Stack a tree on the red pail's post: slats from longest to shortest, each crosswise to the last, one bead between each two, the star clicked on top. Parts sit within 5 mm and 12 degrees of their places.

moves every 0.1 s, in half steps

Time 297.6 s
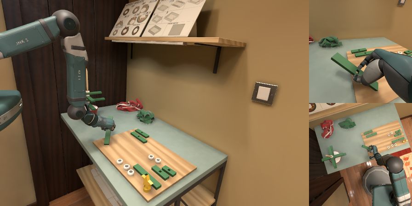C518 R442616466498578563600500503012t515528624i516564625m507545563e412487426

R503570527527512502500
R503556516522510499500
R504536506515506499500
hold
R501504498
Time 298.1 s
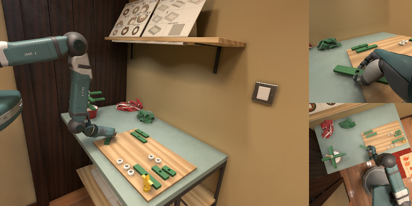C518 R443626470502568573600500497011t515528624i516564625m507545563e416505432

hold
hold
R499472502
R498442506500498500500
R486418520498494499500
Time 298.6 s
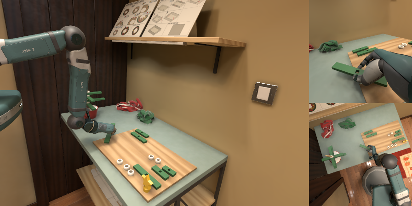C518 R442619470501568573600500498011t515528624i516564625m507545563e414499431

R474412535498488499500
R465410549498486499500
R460410556497484501500
R458410557497484501500
R458410557496484499500
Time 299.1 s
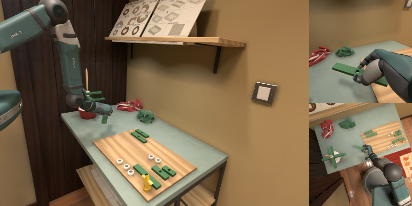C518 R433596483492570571599500511011t515528624i516564625m507545563e400477428

R458410557496484499500
R459410557498484499500t502511498i501491498
R457410559498484499500
R457410559497484501500
R457410559496484500500
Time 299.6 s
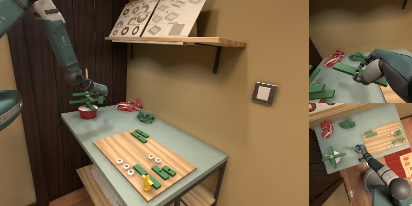C518 R423573497483572567597500525011t516529624i515565625m507545563e384460420

R458410557496484499500
R457412559498484499500
R454414560498484499500
R453416564498484499500
R452418565498484499500
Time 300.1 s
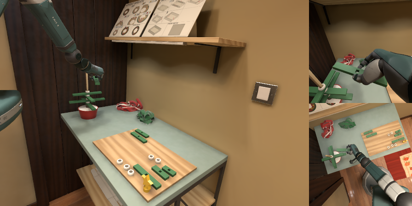C518 R412551512475574563593500538011t516529624i515565625m507545563e373452411

R449424568496484499500
R446430572496482499500
R441442578496482499500t500509497i501489497
R437456583496482499500
R433476588498482499500
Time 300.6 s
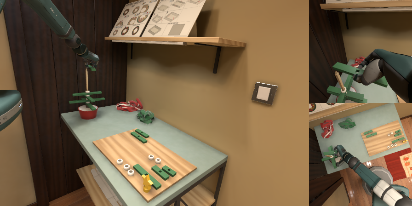C518 R397536531467576555586500551011t516529624i515565625m507545563e368452413

R433492588498482499500
R442506575500486500500
R458512557500490500500
R476510531
R489504511
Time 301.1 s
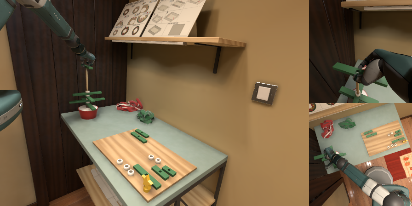C518 R386538546462577551581501559011t516529624i515565625m507545563e367458424

R497500501503500499500
hold
hold
hold
hold
R499512497505498498500
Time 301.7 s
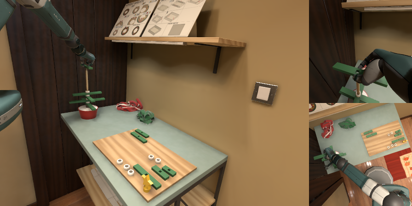C518 R386538546462577552580500559011t516529624i515565625m507545563e367458424

R500524496508498495500
R500536496
R501542498
R500556500
R500570500
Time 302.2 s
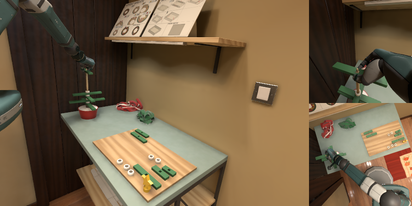C518 R386547545463576554580496560011t516529624i515565625m507545563e368460427

R500590500
R500606500
R501612498
R501602498
R501578498
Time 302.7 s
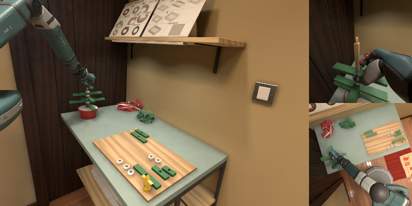C518 R386573545463576554580496560011t516529624i515565625m507545563e370472439

R501550498
R501524498
hold
hold
Rt500507499i502492498
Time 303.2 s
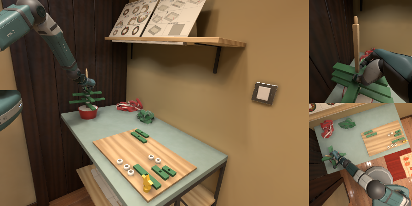C518 R386579545463576554580496560011t516528624i515565625m507545563e371476442

Rt500502499i501497499
Rt500499500i500501500
Rt500497500i499503500
Rt500495500i500505500
Ri500504500
Rt500498500i500504500m500499502
Rt500499500i500502500m500499506
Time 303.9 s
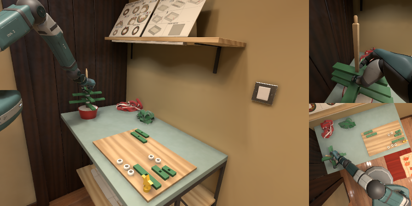C518 R386580545463576554580496560019t516523624i515570625m507545563e371476442

Rt499499500m500498507
Rm500499507
Rm500500506
Rt500499501
hold
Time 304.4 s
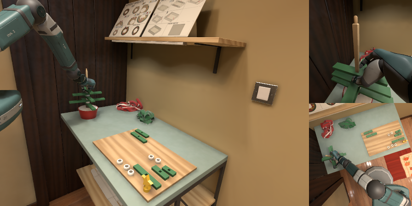C518 R386580545463576554580496560020t515522624i515572625m507543573e371476442

R503496497t500498500i500501500
R513484481497504501500
R527470461497508503500t500499500i500501500
R542466439496512505500
R551474421494514504500
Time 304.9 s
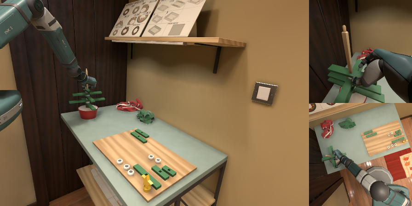C518 R391575538465576555583498556023t515521624i515573625m507543574e372470437

R557494404496514500500
R561512393494514498500
R564524385494516498500
R564526385494516498500
R564530385494518498500
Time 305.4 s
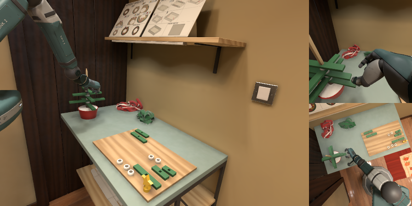C518 R406577511472578556590500544023t515521625i515573625m507543574e378462426

R564532385493518497500
R564536385493520497500
R566538386494520498500
R566540386494522498500
R566542386494524498500
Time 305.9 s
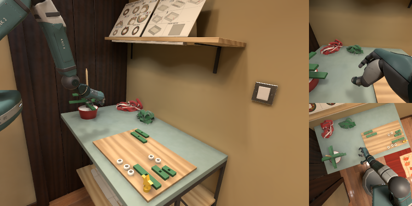C518 R422586483484581556596500528023t515521625i515573625m507543574e387462420

R564544385494524498500
R564548385492526499500
R564548385492526499500
R564548385494528500500
R565548383494528498500
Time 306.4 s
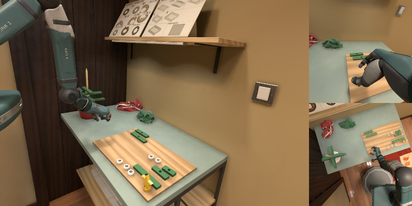C518 R437598455496584554600501506023t515521625i515573625m507543574e402468415

R564548385494528498500
R564548385494528500500
R564546385494528500500
R564546385494528500500
R563544389493528502500
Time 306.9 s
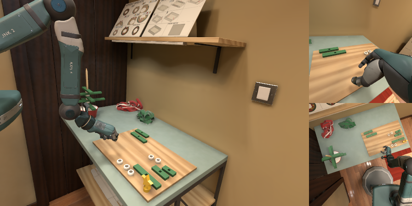C518 R453609427509587549598500482023t515521625i515573625m507543574e419477403

R553538404494522500500
R539528429496516500500
R522516457498510499500
hold
hold
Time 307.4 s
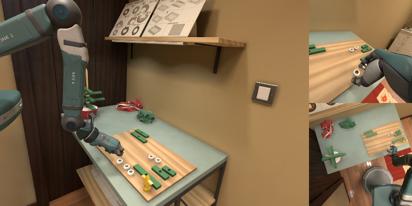C518 R461615413514588545595500469023t515521625i515573625m507543574e426483395

hold
hold
hold
hold
R517512500
R530524500500502500500
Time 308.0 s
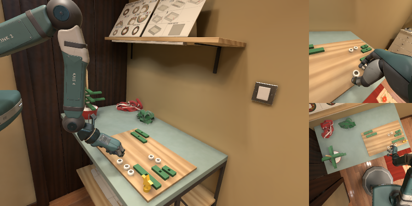C518 R464617412515588545595500469023t515521625i515573625m507543574e426483394

R528532500
R515534499
R507534498
R503530499
R501520498
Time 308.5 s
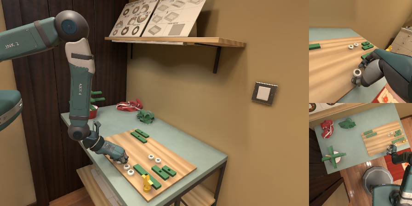C518 R467625412515588545595500468023t515521625i515573625m507543574e431492395

hold
R500500500
hold
Rt500506500i500495500
hold
Ri500495500
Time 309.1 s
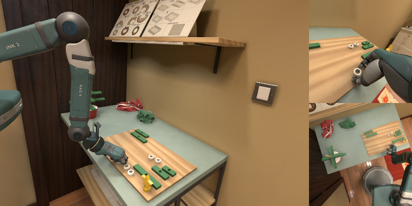C518 R467626412515588545595500468017t516524625i515570625m507543574e431493395

Rt500505500i500495500
Rt500505500i500495500
Rt499505500i500495500
Rt499502499i500497499
Rt500506498i501493498m500500499
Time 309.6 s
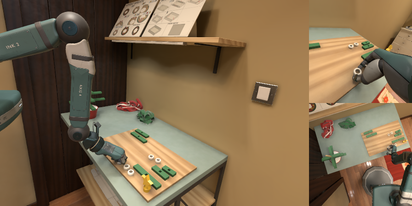C518 R467625412515588545595500468012t516528625i515566626m507543574e431493395

Rt501511497i502489497m500500497
Rt501510497i502491497
R500494500t500506499i500495499m500500497
R496470505500498500500t500504499i500496499m500500497
R490442515500496500500m500500497
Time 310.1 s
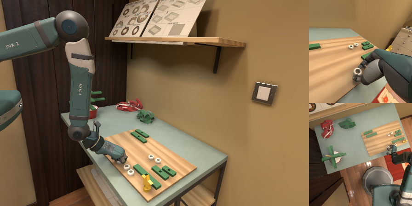C518 R467623413515588545595500469011t515528624i515565625m507543570e430490395

R474432542500488500500m500500497
R459434570500480500500m500500497
R451440586499476502500t501505499i501495499m500501498
R449440590499474502500t501507498i501493498m500501498
R448440589500474500500t501508498i501492498m500501498
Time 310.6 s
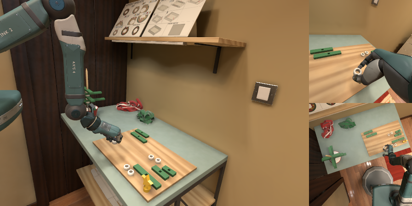C518 R457607428507589546599500485012t515528624i516565625m507544566e417474402

R447440591502474501500t501509498i501491498m500501498
R446440593502474501500t501510497i501490497m500500498
R446440593502474501500t501511497i501489497
R444440592500474500500
R444440592499474502500
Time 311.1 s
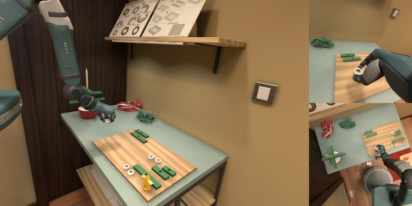C518 R444592450497588547600499507011t516529624i515565625m507545563e399461408

R445440595500474500500
R445440595502476501500
R444440594502476501500
R444438592502476501500
R444438592500476500500
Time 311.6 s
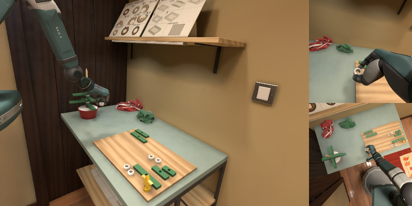C518 R430576473487588545596500529011t516529624i515565625m507545563e383453408

R446438593500478500500
R444440592499478502500
R444440592501480503500
R444438592502480501500
R445440591502480501500
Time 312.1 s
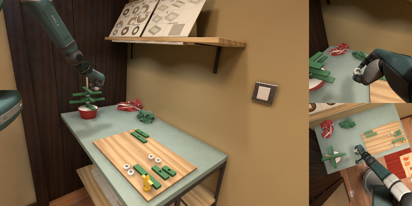C518 R417561496478588541589500546011t516529624i515565625m507545563e374450407

R443440590500480500500
R443440590500482500500
R443438590502484501500
R445440591502484501500
R443440590502484501500
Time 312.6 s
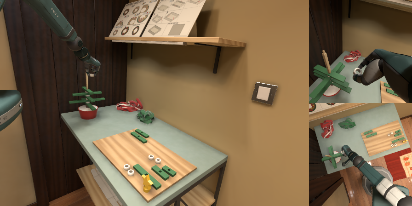C518 R403545518472588538581500559011t516529624i515565625m507545563e369451411

R443444590500484500500
R442456592500486500500
R442472594502486501500
R448492583502488501500
R459506566502490501500
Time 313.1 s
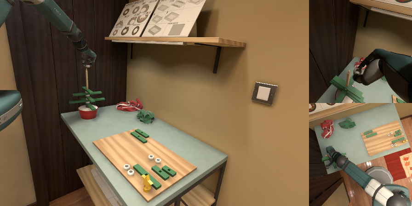C518 R389536541468589533572500569011t516529624i515565625m507545563e367457422

R475508538
R489504513
Rt500507498i501493498m500501499
Rt501504499i501496499m499500500
Rm500500501
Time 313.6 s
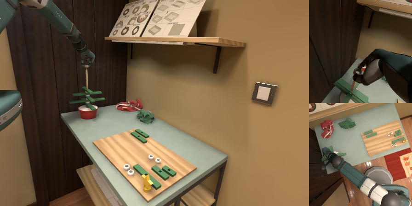C518 R386537546467588533571500571012t516528624i515565625m506545563e367459426

Rm500499502
Rt500504499m500500502
hold
hold
R501516498501498498500
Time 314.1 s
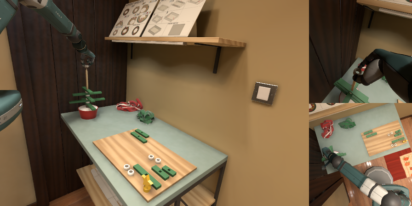C518 R386537546467588534571500571012t516528624i515565625m506545565e367459426

R501530498503496497500
R500540500503498497500
R500542500
R500552500
R501564498
